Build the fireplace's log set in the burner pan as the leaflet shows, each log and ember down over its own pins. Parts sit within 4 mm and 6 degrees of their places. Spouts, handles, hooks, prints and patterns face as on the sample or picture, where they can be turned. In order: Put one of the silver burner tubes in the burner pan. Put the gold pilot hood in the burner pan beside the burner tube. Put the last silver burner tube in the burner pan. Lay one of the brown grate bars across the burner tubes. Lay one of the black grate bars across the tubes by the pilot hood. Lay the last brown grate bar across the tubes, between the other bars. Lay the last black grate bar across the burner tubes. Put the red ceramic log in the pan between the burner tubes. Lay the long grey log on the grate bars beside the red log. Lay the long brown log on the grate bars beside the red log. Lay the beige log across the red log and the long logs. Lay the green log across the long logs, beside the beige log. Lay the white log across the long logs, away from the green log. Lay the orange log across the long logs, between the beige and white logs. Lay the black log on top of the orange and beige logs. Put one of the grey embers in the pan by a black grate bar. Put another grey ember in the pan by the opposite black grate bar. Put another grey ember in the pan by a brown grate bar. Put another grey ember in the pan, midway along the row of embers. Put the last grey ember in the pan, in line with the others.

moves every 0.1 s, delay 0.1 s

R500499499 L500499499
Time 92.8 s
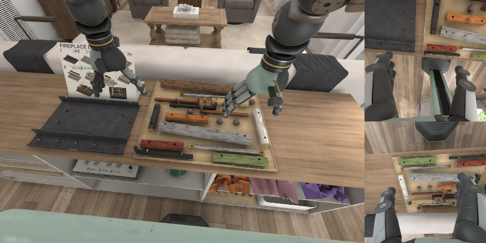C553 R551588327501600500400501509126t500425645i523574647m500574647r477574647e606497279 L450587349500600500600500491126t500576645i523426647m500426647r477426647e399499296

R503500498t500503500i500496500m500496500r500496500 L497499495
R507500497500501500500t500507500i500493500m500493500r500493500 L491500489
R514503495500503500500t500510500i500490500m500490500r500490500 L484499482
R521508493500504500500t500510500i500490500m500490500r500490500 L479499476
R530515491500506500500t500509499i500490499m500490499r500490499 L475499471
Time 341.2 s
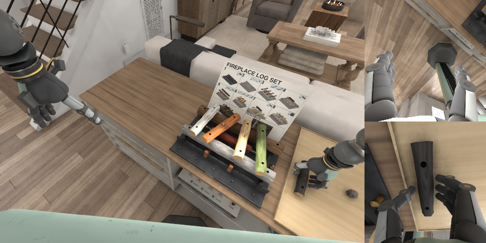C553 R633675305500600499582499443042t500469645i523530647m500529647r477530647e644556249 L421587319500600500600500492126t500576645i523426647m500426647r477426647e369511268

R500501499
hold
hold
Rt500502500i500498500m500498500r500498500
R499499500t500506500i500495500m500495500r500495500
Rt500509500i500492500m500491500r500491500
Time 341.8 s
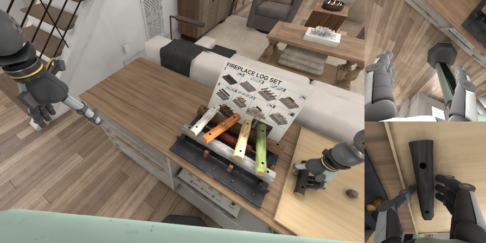C553 R633676305500600499582500443040t500470645i523528647m500528647r477528647e644556249 L421587319500600500600500492126t500576645i523426647m500426647r477426647e369511268

Rt500511500i500490500m500489500r500489500
Rt500505500i500496500m500496500r500496500
Rt500511496i500496498m500496498r500496498
Rt500523490i500491496m500490496r500491496
Rt500531484i500486494m500485494r500485494
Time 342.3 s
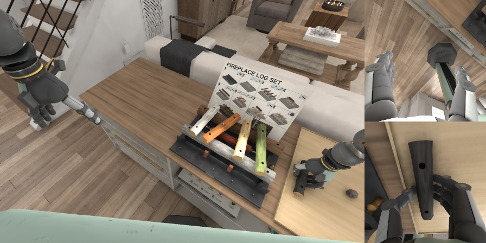C553 R633676305500600499582500443030t500476645i523523646m500523647r477523647e644556249 L421587319500600500600500492126t500576645i523426647m500426647r477426647e369511268

Rt500529486i500485495
Rt500529486i500482495m500482494r500482494
Rm500481494
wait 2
R499495499
R499491499
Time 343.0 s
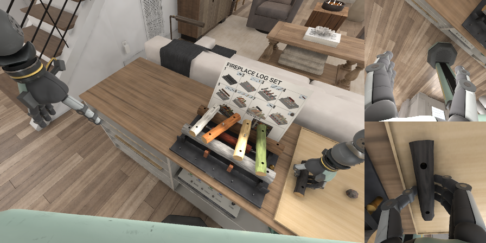C553 R633676305500600499582499443028t500477644i523523647m500523647r477523646e644556249 L421587319500600500600500492126t500576645i523426647m500426647r477426647e369511268

R497484500500501500500
R495477502500503500500
R490469505500506500500
R485463508500509500500
R478459511500512500500
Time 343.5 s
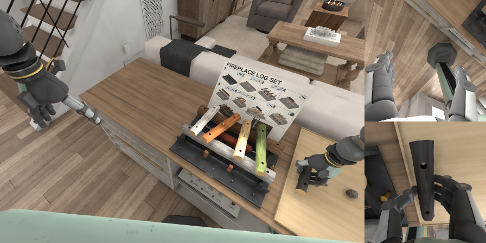C553 R630664307500600499578500437028t500477644i523523647m500523647r477523646e645553246 L421587319500600500600500492126t500576645i523426647m500426647r477426647e369511268

R474457513499515499500
R470457516499517499500
R467458518499519500500
R464463519499521500500
R461468521499523500500e488482536
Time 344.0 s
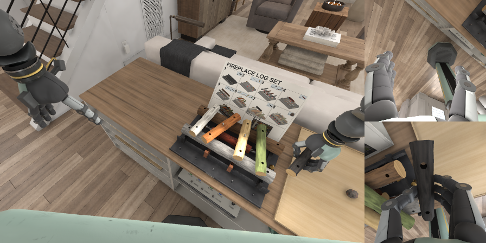C553 R613640317501600499551499414028t500477644i523523647m500523647r477523646e642548255 L421587319500600500600500492126t500576645i523426647m500426647r477426647e369511268

R458476523499525500500e483474542
R455481525499526500500e478471545
R454487525499527500500e475478544
R453491526499529500500e470479544
R452494526500530500500e467484543
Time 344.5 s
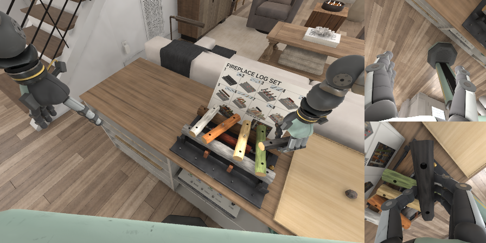C553 R589632330500600497504497400028t500477644i523523647m500523647r477523646e630535278 L421588319500600500600500492126t500576645i523426647m500426647r477426647e369511268

R453496526500529500500
R453498526499528501500
R456501525499527501500
R461504521500524501500
R469506516500519500500
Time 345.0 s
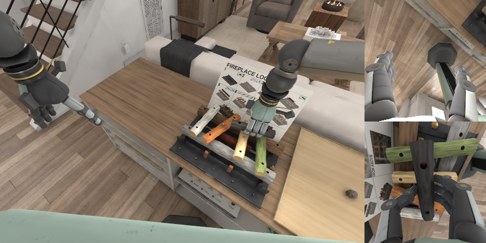C553 R566632343499600496459495409028t500477644i523523647m500523647r477523646e613536297 L422588319500600500600500492126t500576645i523426647m500426647r477426647e369511267

R479507511500513500500
R487507507500508501500
R494506503501504501500
R499505500
hold
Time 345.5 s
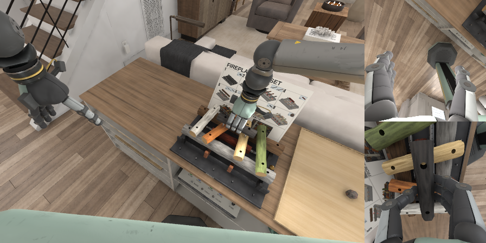C553 R558636348498600496443495418028t500477644i523523647m500523647r477523646e608539301 L422588319500600500600500492126t500576645i523426647m500426647r477426647e369511267

R501499499500500500500
hold
hold
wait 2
R502499498t500528488i500482494
hold
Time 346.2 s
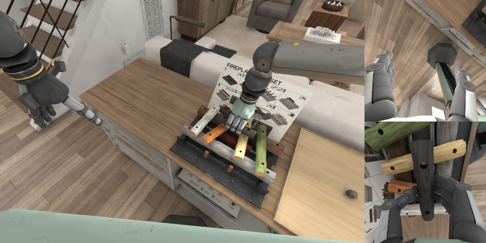C553 R558637348498600496443495418028t500477644i523523647m500523647r477523646e608539301 L422588319500600500600500492126t500576645i523426647m500426647r477426647e369511267

hold
hold
R501500499
R501502499
R500504499500501499500
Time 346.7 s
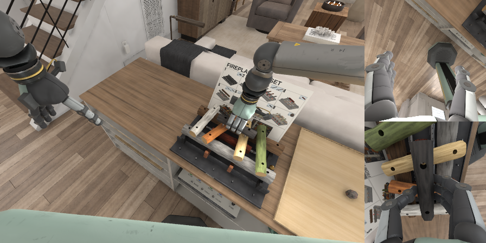C553 R558638348498600496443495418028t500477644i523523647m500523647r477523646e608539301 L422588319500600500600500492126t500576645i523426647m500426647r477426647e369511267

R500506499
R500507499e498502502
R501508499501500500500e497502502
R501508499
R501509499
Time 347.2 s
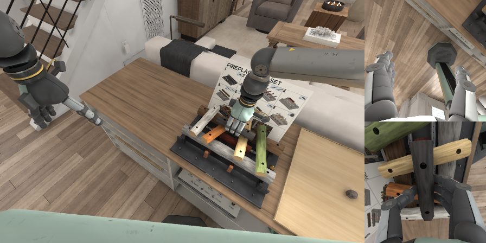C553 R558642348499600497442496419028t500477644i523523647m500523647r477523646e607540302 L422588319500600500600500492126t500576645i523426647m500426647r477426647e369511267

R500507499
R500504499
hold
hold
R501501499t500515495i500491497m500490497r500491497
Rt500501500i500499500m500499500r500499500
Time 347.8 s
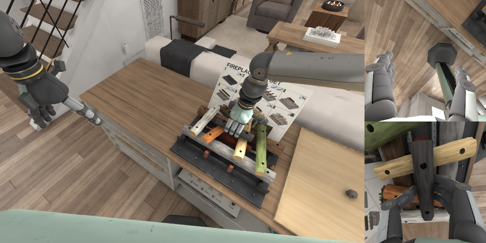C553 R558644348499600497442497419031t500476645i523524647m500524647r477524647e607542303 L422588319500600500600500492126t500576645i523426647m500426647r477426647e369511267

Rt500499500i500501500m500501500r500501500
hold
Rt500499500i500501500m500501500r500501500
Ri500501500r500501500
Rt500495500i500505500m500505500r500505500
Rt500493500i500506500m500506500r500506500
Ri500504500r500504500
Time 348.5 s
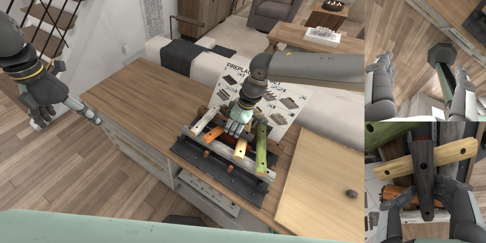C553 R558644348499600497442496419040t500471645i523529647m500529647r477529647e607542303 L422588319500600500600500492126t500576645i523426647m500426647r477426647e369511267

Rm500502500
hold
hold
R501497499
R501494499
R501488499
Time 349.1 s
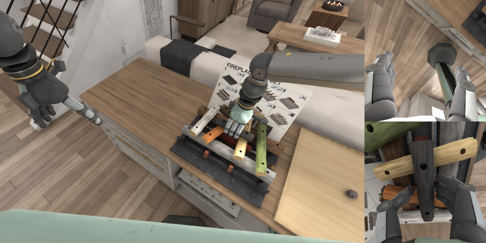C553 R558643348499600497442496419046t500468645i523530647m500531647r477530647e607541302 L422588319500600500600500492126t500576645i523426647m500426647r477426647e369511267

R501481498
R505477496500501500500e503483495
R512475493500503500500e506477491
R521477489500505500500e514480485
R529482484500507500500
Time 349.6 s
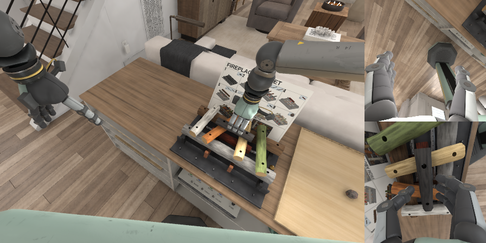C553 R562633347499600497440497420046t500468645i523530647m500531647r477530647e612533297 L422588319500600500600500492126t500576645i523426647m500426647r477426647e369511267

R538489480500509500500
R545496477500511500500
R549501475500512500500
R550505474500512499500
R549508474500512499500e527508464
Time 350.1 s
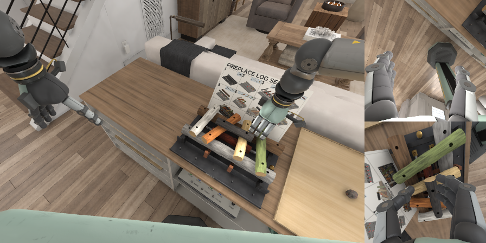C553 R584630335498600498425497433046t500468645i523530647m500531647r477530647e629535279 L421588319500600500600500492126t500576645i523426647m500426647r477426647e369511267

R548511475500512500500e524510464
R547515476500512500500e522513464
R546519476500511499500
R547521476500511499500
R546521477500511499500
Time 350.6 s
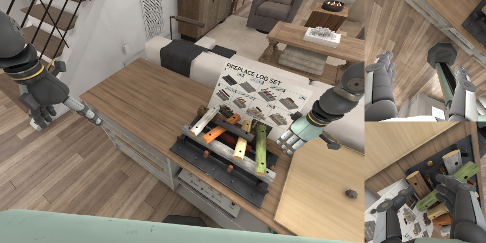C553 R610638322498600498413498451046t500468645i523530647m500531647r477530647e641542259 L421588319500600500600500492126t500576645i523426647m500426647r477426647e369511268

R546521476500511499500
R546520476501512499500
R547519475501512499500
R546517475500512499500
R547516476500512499500
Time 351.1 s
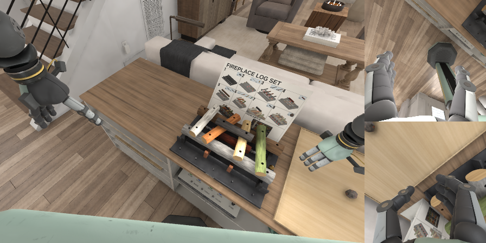C553 R635650310499600499404498472046t500468645i523530647m500531647r477530647e645550242 L421588319500600500600500492126t500576645i523426647m500426647r477426647e369511268

R547515476500511499500
R547514476500511499500
R547513475500512499500
R546512476501512499500
R543512477501511499500
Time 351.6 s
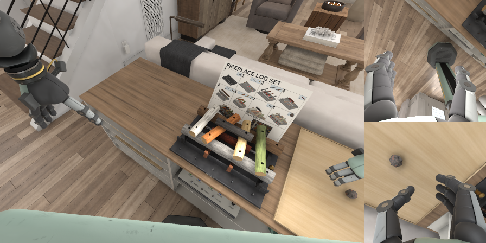C553 R661658297499600499400499494046t500468645i523530647m500531647r477530647e646554232 L421588319500600500600500492126t500576645i523426647m500426647r477426647e369511268

R536510481500509499500
R527508486500507499500
R519506490500505499500
R510504494
R503502497500501500500
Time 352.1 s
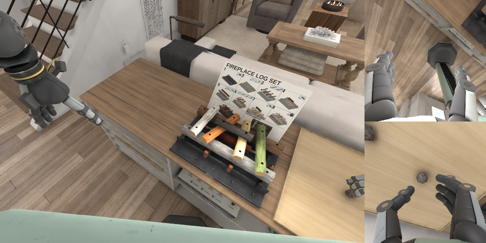C553 R677663289500600499400500507046t500468645i523530647m500531647r477530647e646555233 L421588319500600500600500492126t500576645i523426647m500426647r477426647e369511268

R500500499
hold
R499499499
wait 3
R498499500
hold
R498498499
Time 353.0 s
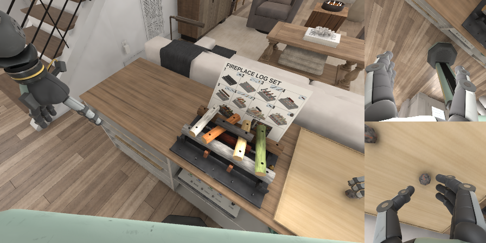C553 R678664289500600499400500508046t500468645i523530647m500531647r477530647e646555233 L421588319500600500600500492126t500576645i523426647m500426647r477426647e369511268

hold
hold
R500503500t500501500i500498500m500498500r500498500
R501508500t500502500
R501515500t500507499i500496499m500496499r500496499
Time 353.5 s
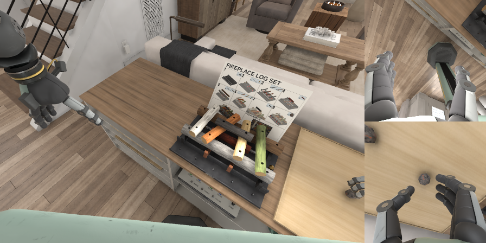C553 R678665289500600499400500508045t500468645i523530647m500530647r477529647e646555235 L421588319500600500600500492126t500576645i523426647m500426647r477426647e369511268

R501520500t500501500i500499500m500499500r500499500
R501520500
R500516499t500499500r500501500e498508509
R499510499
R499506498
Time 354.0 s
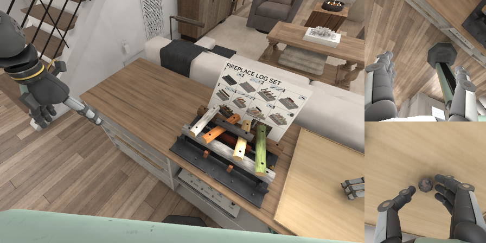C553 R678675289500600499400500508041t500470645i523528647m500529647r477528647e645558239 L421588319500600500600500492126t500576645i523426647m500426647r477426647e369511268

hold
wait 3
Rt500501501i500498500m500498500r500499501
Rt500504501i500495500m500494500r500495501
Rt500508500i500495500r500492500
Rt500505500i500495500m500494500r500494500
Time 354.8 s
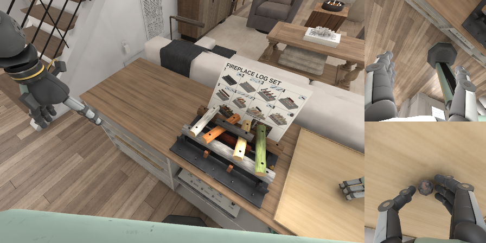C553 R678676289500600499400500508036t500472645i523526647m500525647r477526647e645558240 L421588319500600500600500492126t500576645i523426647m500426647r477426647e369511268

Rt500506500i500495500m500494500r500494500
Rt500501500i500498500m500499500r500499500
Rt500505498i500499499m500498499r500498499
Rt500508497i500498499m500495498r500497498
Rt500511496i500496498m500493497r500495498
